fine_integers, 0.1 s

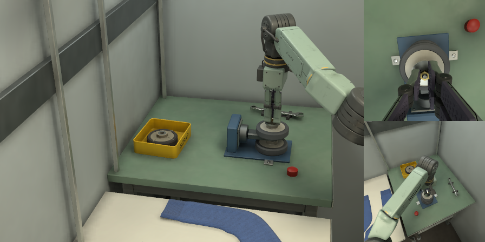R 683 -113 113, 0 0 -100, 19 98 0, 11. Camera 726 1209 766, 14 -88 -45, -99 -14 -3
68328,-11323,11307,2980,31269,58,1080

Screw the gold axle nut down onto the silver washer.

68340,-11317,11312,10282,29671,46,0
